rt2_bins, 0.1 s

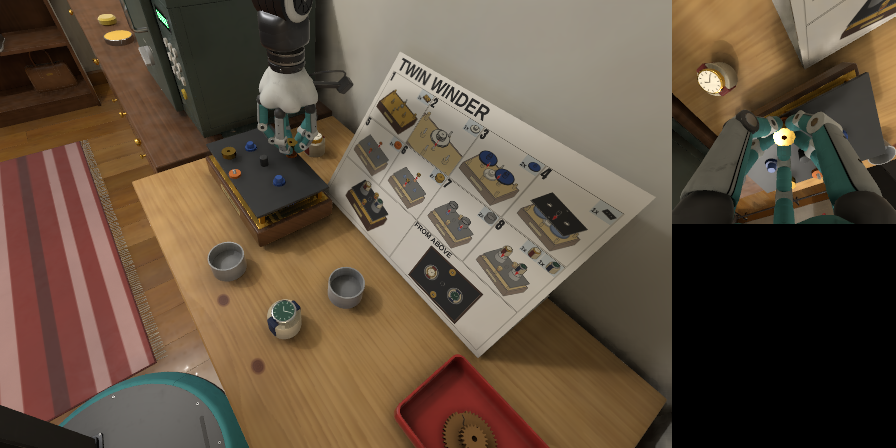R 584 284 106, 0 0 -100, -97 -24 0, 19, tips 0 -17 146, 16 -5 147, 11 15 146, -11 15 146, -17 -6 146. Camera 396 -240 505, 33 57 -76, 89 -45 5

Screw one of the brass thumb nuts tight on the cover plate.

0 128 128 127 128 128 128 248 128 128 128 128 128 128 128 128 128 128 128 128 128 128 128
